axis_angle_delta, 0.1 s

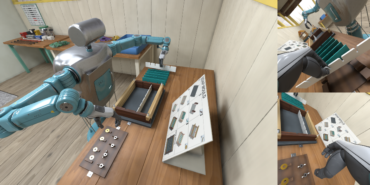R 424 -345 172, 0 0 -100, 82 57 0, 52, tips 15 13 124, 21 80 125, 4 80 125. L 474 464 81, 0 -8 -100, 0 100 -8, 0, tips 14 -37 125, 20 -50 125, 4 -53 124. Base. Camera 726 -631 660, -33 71 -63, 93 37 -7

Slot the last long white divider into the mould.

right position: 0.0 0.0 0.0; gripper: 5.2; thumb: 0.0 0.0 0.0; index: 0.0 0.0 0.0; middle: 0.0 0.0 0.0
left position: 0.4 -0.3 4.2; rotation: 0.00 0.45 0.89 0.5; thumb: 0.3 -1.7 -0.6; index: 0.0 0.7 -0.4; middle: 0.0 0.3 -0.1
base: 0.0 0.0 0.0
